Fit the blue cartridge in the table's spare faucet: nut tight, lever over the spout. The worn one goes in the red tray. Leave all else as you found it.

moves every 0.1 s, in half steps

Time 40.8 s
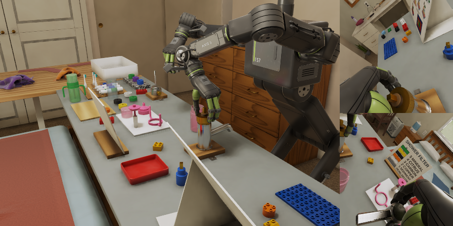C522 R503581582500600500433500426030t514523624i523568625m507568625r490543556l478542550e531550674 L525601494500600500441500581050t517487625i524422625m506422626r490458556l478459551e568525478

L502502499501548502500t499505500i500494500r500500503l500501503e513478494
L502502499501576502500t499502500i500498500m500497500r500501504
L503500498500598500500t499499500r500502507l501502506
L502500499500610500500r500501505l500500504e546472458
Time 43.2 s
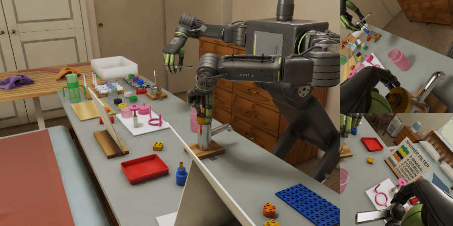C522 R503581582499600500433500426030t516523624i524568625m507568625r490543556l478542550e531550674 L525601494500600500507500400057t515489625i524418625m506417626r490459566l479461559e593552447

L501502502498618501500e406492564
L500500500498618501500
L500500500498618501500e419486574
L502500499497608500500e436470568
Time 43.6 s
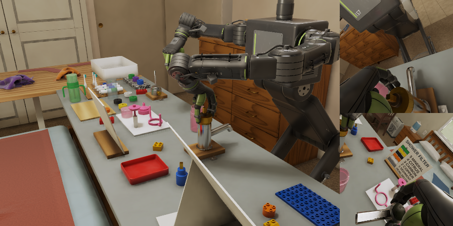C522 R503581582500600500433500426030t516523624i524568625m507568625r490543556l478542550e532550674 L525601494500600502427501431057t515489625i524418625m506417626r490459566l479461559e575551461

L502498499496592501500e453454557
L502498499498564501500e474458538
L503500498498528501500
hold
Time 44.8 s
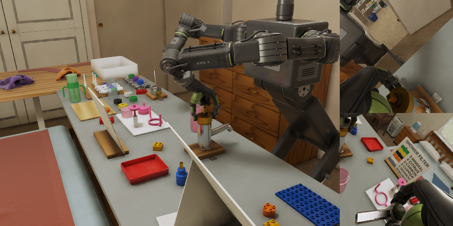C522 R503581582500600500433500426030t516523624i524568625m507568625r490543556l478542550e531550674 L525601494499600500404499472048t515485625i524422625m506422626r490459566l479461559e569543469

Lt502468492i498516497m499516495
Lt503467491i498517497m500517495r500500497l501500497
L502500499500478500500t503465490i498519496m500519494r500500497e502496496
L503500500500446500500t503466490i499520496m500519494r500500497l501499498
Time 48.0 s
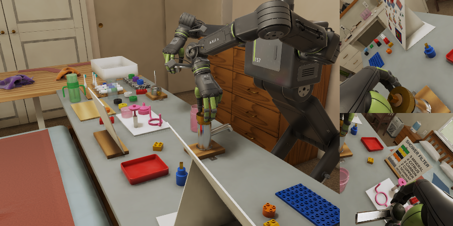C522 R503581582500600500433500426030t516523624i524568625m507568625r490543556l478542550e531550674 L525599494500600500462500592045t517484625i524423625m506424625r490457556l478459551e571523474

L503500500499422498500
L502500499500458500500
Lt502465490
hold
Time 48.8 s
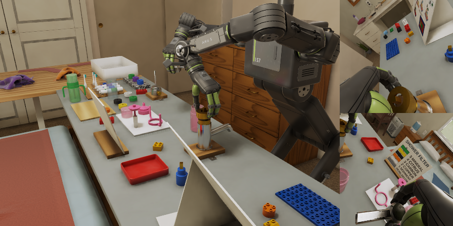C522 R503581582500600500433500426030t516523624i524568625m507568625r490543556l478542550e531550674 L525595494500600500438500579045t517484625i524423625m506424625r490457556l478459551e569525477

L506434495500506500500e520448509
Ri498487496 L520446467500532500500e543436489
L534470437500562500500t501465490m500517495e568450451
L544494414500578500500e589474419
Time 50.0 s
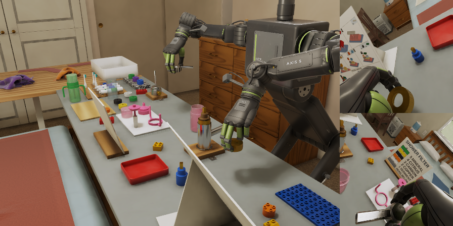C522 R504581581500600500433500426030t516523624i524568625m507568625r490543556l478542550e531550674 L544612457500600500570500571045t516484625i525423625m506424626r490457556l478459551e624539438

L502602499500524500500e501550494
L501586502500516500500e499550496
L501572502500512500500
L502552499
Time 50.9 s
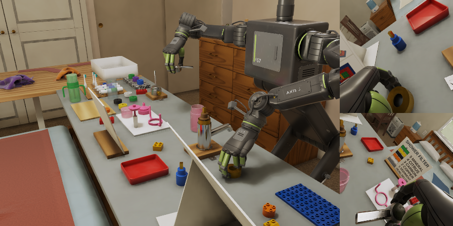C522 R504581582500600500433500426030t516523624i524568625m507568625r490543556l478542550e531550674 L543632457499600500579500561045t516484625i525423625m506424626r490457556l478459551e623551437

Lt502473494i498515497m500513496
Lt501491499i499505499m500505499
Lt500501500i500499500m500499500
Lt500503500i500497500m500497500
Lt500504500i500495500m500495500
Lt500506500i500493500m500493500r500500503l500500503
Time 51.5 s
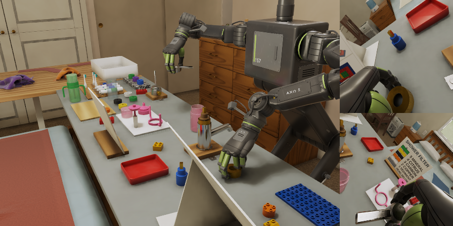C522 R503581582500600500433500426030t516523624i524568625m507568625r490543556l478542550e531550674 L544632457500600500579500561051t515487625i524420625m506422625r490457556l478459551e623552437

Lt500504500i499496500r500501504l500501503
Lt500501500i499500500m500494500r500502507l501502506
L501500502r500501504l500501504
L503488500t500498500r500499504l500500503
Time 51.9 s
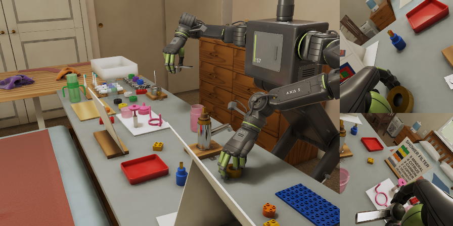C522 R504581582500600500433500426030t516523624i524568625m507568625r490543556l478542550e531550674 L544632457500600500579500562059t515490625i524417625m506415625r490459562l479460556e623551437

L502470499m500501500r500500502l500500502
L502442499m500503500r500500502
L503418500
L501398502m500502500r500501501l501500501e524458501
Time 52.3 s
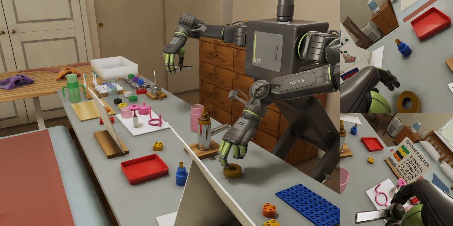C522 R504581582500600500433500426030t516523624i524568625m507568625r490543556l478542550e531550674 L544620457500600500579500562057t515489625i524418625m506417625r490459565l478460558e627548437

L500386503r500501501e522454503
L496382511499502498500e509456505
L491390525499504498500r500500501e495458507
L475412553500510500500e465456510
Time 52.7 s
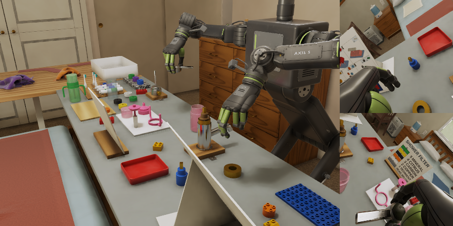C522 R504581582500600500433500426030t516523624i524568625m507568625r490543556l478542550e531550674 L543595460500600500580500561057t515489625i524418625m506417625r490460566l479460559e630538438

L460440582500514500500l500501501e436452515
L451466600500518500500e412458524
L447480608500518500500e405462529
Rt502528491i499488496m498486494 L447494608500518500500e403470536
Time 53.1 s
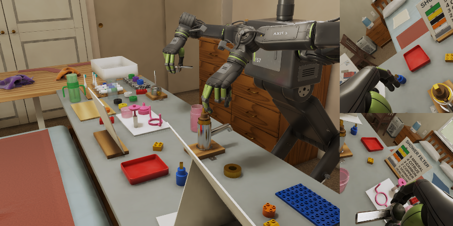C522 R503581582500600500433500426030t516523624i524568625m507568625r490543556l478542550e531550674 L532585480500600500587500550056t516489625i524418625m506417625r490460566l479461560e612529443

L454510600500518500500e410482538
L473542562500512500500e439506523
L492568522501504502500e468526505
L502564499
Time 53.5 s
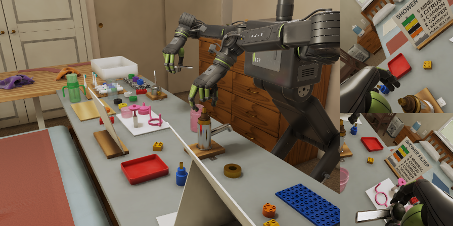C522 R503581582500600500433500426030t516523624i524568624m505568625r490543556l478542550e531550674 L525593494500600499591500542056t516489625i524418625m506417625r490460566l479461560e598529448

L505542496
L503522498
hold
L503500500
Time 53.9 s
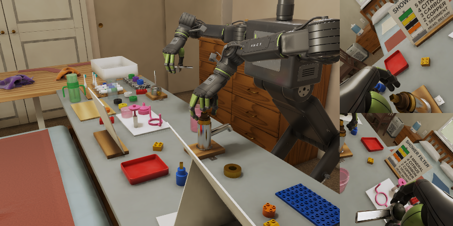C522 R503581582500600500433500426030t516523624i524568624m505568625r490543556l478542550e531550674 L525598494500600500591500542056t515489625i524418625m506417625r490460566l479461560e597532448

hold
Lt499496500i500505500m500505500
L502502499
L499502498t500496500i500505500m500505500
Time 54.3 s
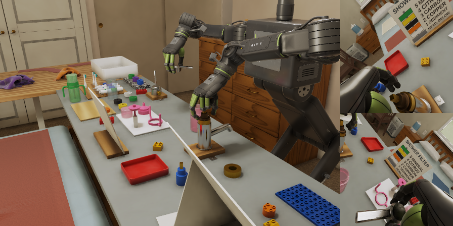C522 R503581582500600500433500426030t516523624i524568624m505568625r490543556l478542550e531550674 L525598494500600500591500542051t515486625i524421625m506421625r490460566l479461560e597532448

Lt500496500i500505500m500505500
Lt500496500i500505500m500505500
Lt500496500i500505500m500505500
Lt500495500i500505500m500505500
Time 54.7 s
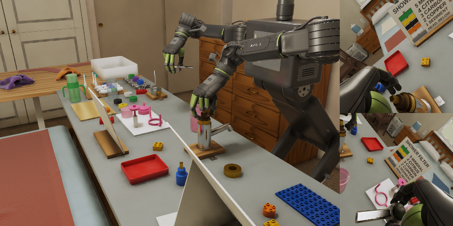C522 R503581582500600500433500426030t516523624i524568624m505568625r490543556l478542550e531550674 L525598494500600500591500542041t515482625i524427625m506426625r490460566l479461560e597532448

Rt501528491i498488497m501487495 Lt500495500i500505500m500505500
Lt500495500i500505500m500505500
Lt500495500i500505500m500505500
Lt500495500i500505500m500505500
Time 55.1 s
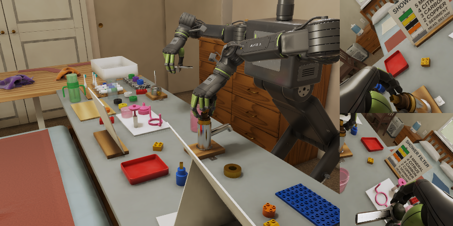C522 R503581582500600500433500426030t515523624i524568625m507568625r490543556l478542550e531550674 L525598494500600500591500542029t515477625i524433625m506432625r490460566l479461560e597532448

Lt500494500i500505500m500505500
Lt500494500i500505500m500505500
Lt500494500i500505500m500505500
Lt500499500i500506500m500501500
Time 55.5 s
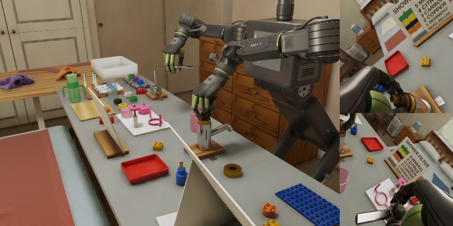C522 R503581582500600500433500426030t515523624i524568625m507568625r490543556l478542550e531550674 L525598494500600500591500542020t515472625i524438626m506437626r490460566l479461560e597532448

Lt501486496i499506498m500507497r500500499l500499499
L503502500t502474490i498511495m500512494r500500497l501500497
L504496499t504464484i497515493m499517492
L503488500t504471488i498514494m499511494r500500497l501499497
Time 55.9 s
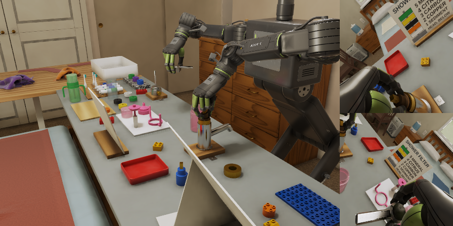C522 R503581582500600500433500426030t515523624i524568625m507568625r490543556l478542550e531550674 L525598494500600500591500542015t515469624i524438625m506439625r490460564l479461558e597532448

L500480500t504470487i497517494m499513494r500500497l501500497
L500474500t504469486i497518493m500514493
L503474500r500500497l500500498
L503472500r500500497l500500498
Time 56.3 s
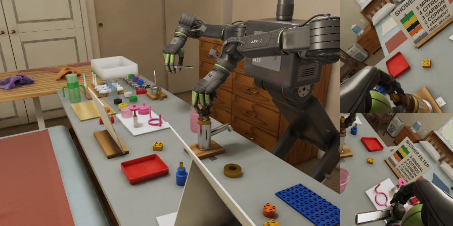C522 R503581582500600500433500426030t515523624i524568625m507568625r490543556l478542550e531550674 L525594494499600500591501542014t515468624i525438626m506439625r490460561l479461555e598531448

hold
L502498499r500499497l500499498
L502506499
hold
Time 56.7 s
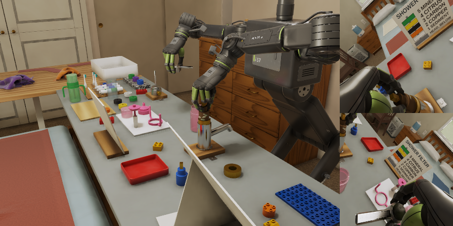C522 R503581582500600500433500426030t515523624i524568625m507568625r490543556l478542550e531550674 L525592494500600500591500542014t515468624i525438626m506439625r490459558l479460552e598530448

Rt503528491 L503502500t504471488m499513494r499499499l500499499
L503488500t503474490i496516494m499512495
L500474497t503476491i496515494m500511495r500499499l500499499
L483460488t503477491m500510495r500499499e505478506
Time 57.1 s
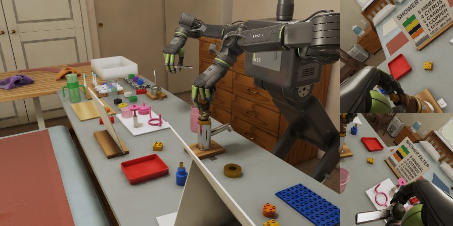C522 R503581582500600500433500426030t515523624i524568625m507568625r490543556l478542550e531550674 L525589494500600500591500542015t515468624i524438626m505440625r490458557l478459551e598529448

L460456478t503478492i497514495m500509496e496476511
L430474463t502479492i498514495m500509496r500499499e478492515
L406500449e462510517
L396514442t502480493m501508497e452520520
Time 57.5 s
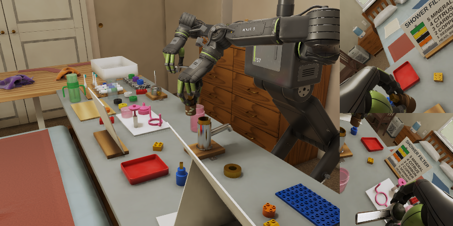C522 R504581582500600500433500426030t515523624i524568625m507568625r490543556l478542550e531550674 L510584486500600500591500542015t516469624i524438625m506440625r490457556l478458551e594527451

L394516441i498513495e446526525
L399524443e442530530
L404538446e439538536
L412558453e439548538
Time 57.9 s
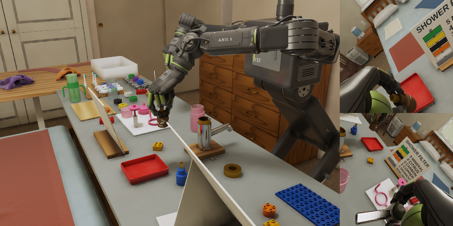C522 R503581582500600500433500426030t515523624i524568625m507568625r490543556l478542550e531550674 L487589473500600500591500542015t516469624i525438625m507439625r490457556l478458551e581534458

L425578460e444558539
L445588469e453562534
L465588479e468554528
L481566489
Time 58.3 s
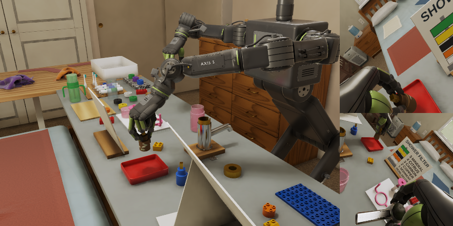C522 R503581582500600500433500426030t515523624i524568625m507568625r490543556l478542550e531550674 L474606466500600500591500542015t516469624i525439625m507439625r490457556l478458551e571546465

L493542495
L499520498
hold
L503502500
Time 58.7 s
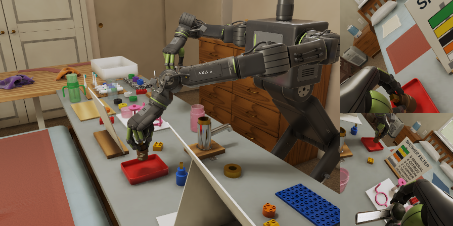C522 R503581582500600500433500426030t515523624i524568625m507568625r490543556l478542550e532550674 L473611466500600500591501542015t516469624i525439625m507440625r490457556l478458551e570549467

Rt504528491
L504502499
L504512499
L503522500
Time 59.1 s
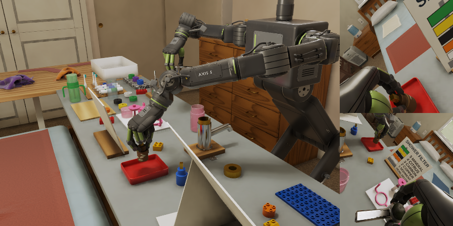C522 R503581582500600500433500426030t516523624i524568625m507568625r490543556l478542550e532550674 L473613466500600499591501543015t516469624i525439625m507440625r490457556l478458551e570550466

L502536499
L502546499
L503540500
L504526502
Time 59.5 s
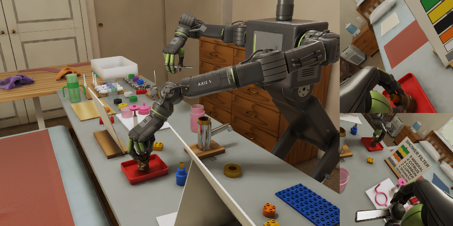C522 R503581582500600500433500426030t516523624i524568625m507568625r490543556l478542550e531550674 L473621465500600499590500543015t516469624i525439625m507440625r490457556l478458551e569555468

L503510500
L503504500
hold
hold
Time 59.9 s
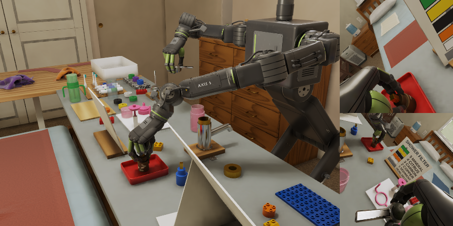C522 R503581582500600500433500426030t516523624i524568625m507568625r490543556l478542550e531550674 L473622466500600499591501543015t516469624i525439625m507440625r490457556l478458551e569555468

L502502499502500499500t502485496i497510497m499506498
Lt500495499i499503499m500502499
Lt500501500i500499500m500499500
Lt500503500i501497500m501496500
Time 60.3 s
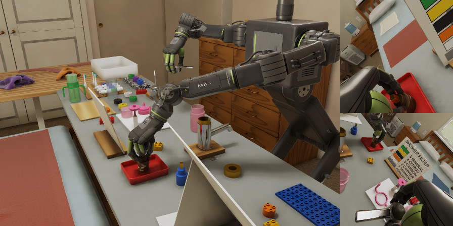C522 R503581582500600500433500426030t516523624i524568625m507568625r490543556l478542550e531550674 L473622466500600500591500542018t516472625i525437625m506439625r490457556l478458551e569556468

Rt501528491 Lt500504499i501495500m500494500
Lt500513500i500485500m500484500r500500503l500501504
Lt500511500i499487500m500482500r500501503l500501503
Lt500507500i499492500m500489500r500502507l501502506
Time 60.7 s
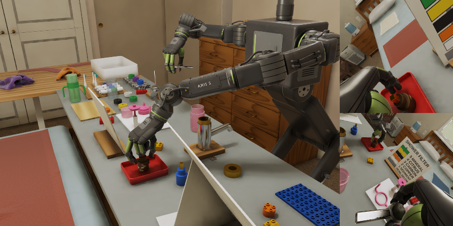C522 R503581582500600500433500426030t516523624i524568625m507568625r490543556l478542550e531550674 L473622465500600500591500542044t516482624i524424625m507422625r490458558l478459554e569556468

Lm500498500r500501503l500500503
Ll500500503
L503498500r500500502l500500502
L503486500r500500503
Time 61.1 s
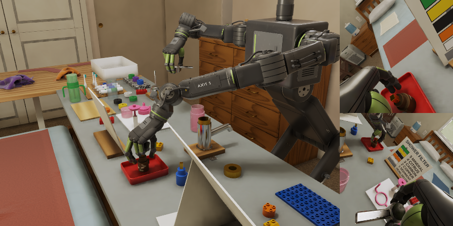C522 R503581582500600500433500426030t516523624i524568625m507568625r490543556l478542550e531550674 L473622466500600500591500542044t516483624i524424625m507423625r490459562l478460558e569556468

L504470499
L511444494r500500502l501500501
L521420491500498500500r500500502e518446478
L536402484500496500500e535432467
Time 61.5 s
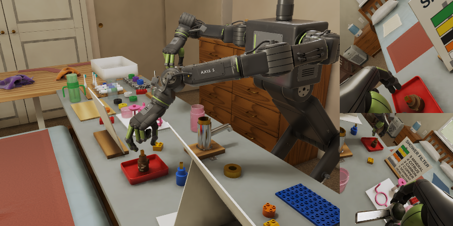C522 R503581582500600500433500426030t516523624i524568625m507568625r490543556l478542550e532550674 L475608464500600500590500543044t516483624i524424625m507423625r490459565l479460559e572548465

L554402475500494500500r500501501l500501501
L576422463500490500500
L595452456500486500500
L600496452500486500500
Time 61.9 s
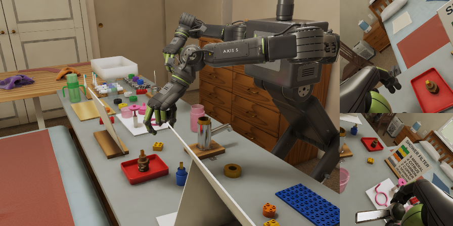C522 R503581582500600500433500426030t516523624i524568625m507568625r490543556l478542550e532550674 L492593456499600499586501551044t516483624i524424625m507423625r490460566l479461560e586537453

L594538454502488499500e575502453
L569570468502490499500
L544580481
L524566491
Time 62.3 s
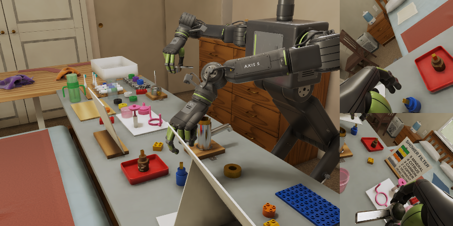C522 R504581582500600500433500426030t516523624i524568625m507568625r490543556l478542550e531550674 L506607450500600500583500556044t516483624i524424625m507423625r490460566l479461560e598541445

L512542496500498500500
L507520499
hold
hold
hold
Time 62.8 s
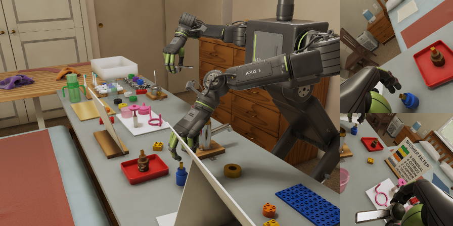C522 R503581582500600500433500426030t516523624i524568625m507568625r490543556l478542550e531550674 L506611450499600500583501556044t516483624i524424625m507423625r490460566l479461560e599544444

hold
hold
L496504495
L491512489
L486524486
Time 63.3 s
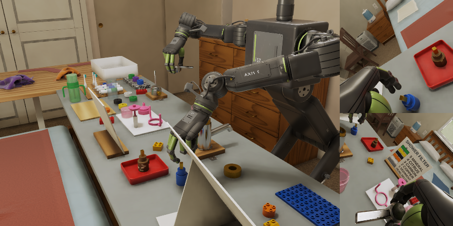C522 R504581582500600500433500426030t516523624i524568625m507568625r490543556l478542550e531550674 L505613448500600500583500556044t516483624i524424625m507423625r490460566l479461560e598544445

L485534484500500500500
L491538489
L498540497e487514506
L501532502e492510503
